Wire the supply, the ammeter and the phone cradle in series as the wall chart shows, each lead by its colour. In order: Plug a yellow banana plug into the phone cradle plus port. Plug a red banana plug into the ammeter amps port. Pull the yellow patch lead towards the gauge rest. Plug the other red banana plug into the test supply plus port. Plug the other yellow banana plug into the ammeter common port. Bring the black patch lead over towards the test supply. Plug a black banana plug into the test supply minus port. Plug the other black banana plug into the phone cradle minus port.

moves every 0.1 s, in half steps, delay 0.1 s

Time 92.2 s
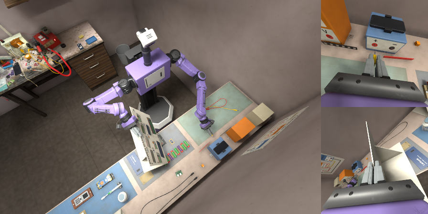C564 R455744318555558440418550473007e357754379 L591825340547562437419500441010e571787459

hold
hold
hold
hold
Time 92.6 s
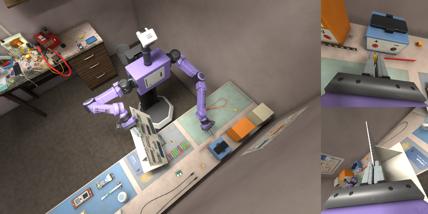C564 R455744318555558440418550473007e357754379 L593827339547561436419500441010e570787457

hold
L510500492
L518498483
L523498477
L522498478
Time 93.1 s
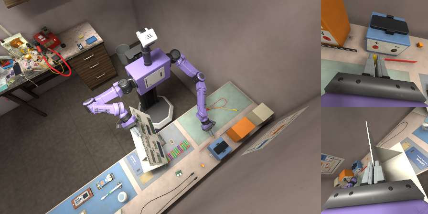C564 R455744318555558440418550473007e357754379 L594827338547561436419500441010e570787457

L516498479
L513498484
L508500488
L506498494
